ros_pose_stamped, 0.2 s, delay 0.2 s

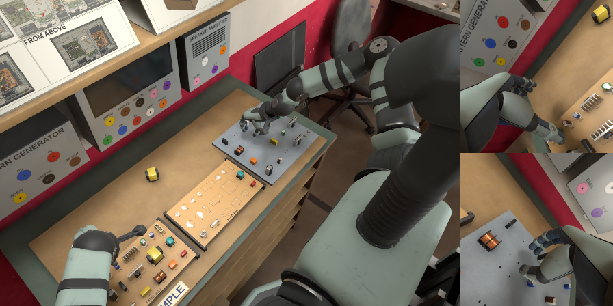R 525 -299 82, 1 1 -100, 100 1 1, 28, tips 13 19 104, 20 60 105, 6 61 106, -8 34 55. L 508 301 157, 0 0 -100, -100 0 0, 81, tips 13 10 103, 18 -89 104, 3 -89 105, -11 -90 102. Base. Camera 93 338 904, 40 -49 -78, -75 -66 3
right_pose: {position: {x: 0.5251, y: -0.2986, z: 0.0823}, orientation: {x: -0.702, y: -0.712, z: -0.006, w: 0.001}}
right_gripper: {position: 0.0285}
right_thumb: {thumb_x: 0.0127, thumb_y: 0.0190, thumb_z: 0.1043}
right_index: {index_x: 0.0203, index_y: 0.0596, index_z: 0.1052}
right_middle: {middle_x: 0.0059, middle_y: 0.0606, middle_z: 0.1057}
right_ring: {ring_x: -0.0084, ring_y: 0.0339, ring_z: 0.0553}
left_pose: {position: {x: 0.5076, y: 0.3008, z: 0.1571}, orientation: {x: -0.707, y: 0.707, z: 0.001, w: 0.000}}
left_gripper: {position: 0.0806}
left_thumb: {thumb_x: 0.0126, thumb_y: 0.0103, thumb_z: 0.1033}
left_index: {index_x: 0.0178, index_y: -0.0890, index_z: 0.1043}
left_middle: {middle_x: 0.0034, middle_y: -0.0895, middle_z: 0.1053}
left_ring: {ring_x: -0.0106, ring_y: -0.0901, ring_z: 0.1021}
base: {forward: 0.0000, left: 0.0000, turn_left: 0.000}

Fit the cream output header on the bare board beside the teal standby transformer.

right_pose: {position: {x: 0.5777, y: -0.3957, z: 0.0717}, orientation: {x: -0.706, y: -0.708, z: -0.001, w: 0.001}}
right_thumb: {thumb_x: 0.0129, thumb_y: 0.0190, thumb_z: 0.1043}
right_index: {index_x: 0.0202, index_y: 0.0597, index_z: 0.1052}
right_middle: {middle_x: 0.0059, middle_y: 0.0598, middle_z: 0.1057}
right_ring: {ring_x: -0.0084, ring_y: 0.0339, ring_z: 0.0554}
left_pose: {position: {x: 0.5079, y: 0.3009, z: 0.1570}, orientation: {x: -0.707, y: 0.707, z: 0.001, w: -0.001}}
base: {forward: -0.0002, left: 0.0000, turn_left: 0.000}
